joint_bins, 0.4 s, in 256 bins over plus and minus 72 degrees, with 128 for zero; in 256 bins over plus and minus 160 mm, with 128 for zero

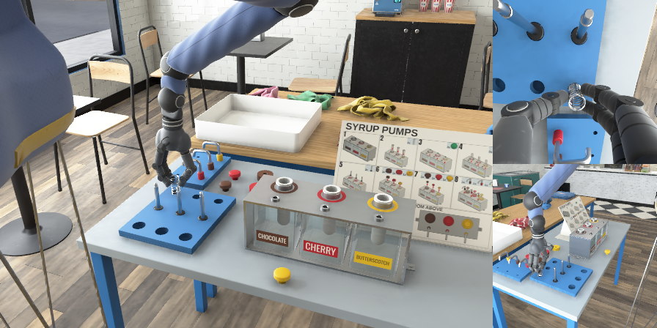R joints 77 30 -115 98 -57 -15 74, 666 -118 67, 0 5 -100, 14 99 5, 19, tips 0 -22 176, 15 18 178, -15 20 178. Torso joints 926. Base. Camera -485 -648 727, 87 23 -44, 24 -97 -2

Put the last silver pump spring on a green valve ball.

128 128 128 128 128 128 128 0 128 141 122 128 119 124 128 118 124 128 128 128 128
